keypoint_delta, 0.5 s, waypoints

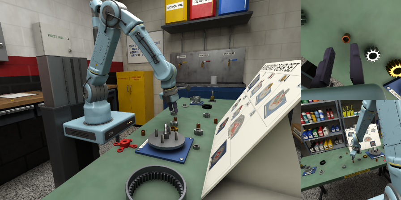R 114 195 705, 25 96 15, 51 1 -86, 28. Camera 256, -1 20 98, 100 3 0

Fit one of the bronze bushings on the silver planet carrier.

R504542506500501499499500498
